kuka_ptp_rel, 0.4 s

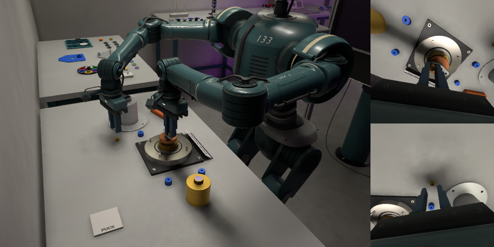R joints 90 29 -102 79 -88 78 -145, 536 -148 58, 1 0 -100, 26 -96 0, 26. L joints 90 18 -95 104 -90 86 103, 394 12 98, -1 0 -100, 31 -95 -1, 14. Torso joints 405. Base. Camera 676 739 593, -36 -78 -51, -91 40 2

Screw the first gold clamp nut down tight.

L: PTP_REL {A1 -0.40, A2 0.17, A3 0.42, A4 -0.06, A5 -0.05, A6 0.16, A7 -47.81}
L: GRIP(0.0)
